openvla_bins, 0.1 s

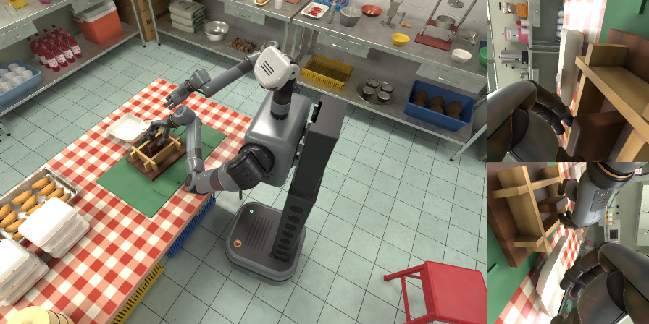R -362 -302 1448, -57 11 81, -59 63 -50, 34, tips 17 22 123, 26 72 125, 6 72 125, -13 41 67. L -428 -104 1372, -47 85 23, 76 52 -38, 38, tips 16 -19 123, 26 -74 125, 6 -74 125, -13 -40 66. Base. Camera 1920, 2 -60 -80

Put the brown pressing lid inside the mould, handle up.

128 128 128 128 128 128 88 128 128 128 128 128 128 128 128 128 128 128 128 132 123 118 128 128 128 101 128 128 128 128 128 128 128 128 128 128 128 128 128 128 128
